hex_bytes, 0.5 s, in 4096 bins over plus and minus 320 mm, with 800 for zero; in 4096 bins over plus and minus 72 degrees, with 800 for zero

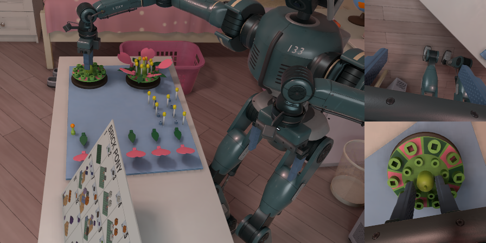R -288 780 1322, -2 100 0, 10 0 99, 31. L 271 600 656, 0 100 0, -64 0 77, 110. Base. Camera 858, 6 61 79, 99 -10 0

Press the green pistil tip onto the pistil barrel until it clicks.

7D469473480F80254AB80800800800800800800000800800800
